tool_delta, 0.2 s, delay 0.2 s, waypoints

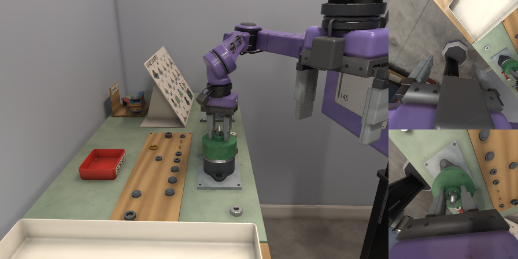R 62 379 818, 0 100 0, -92 0 39, 37. L 189 167 396, 0 100 0, -51 0 86, 94. Base. Camera 500, -1 41 91, 100 3 0

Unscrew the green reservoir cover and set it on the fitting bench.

R500499437500500500491 L499500500
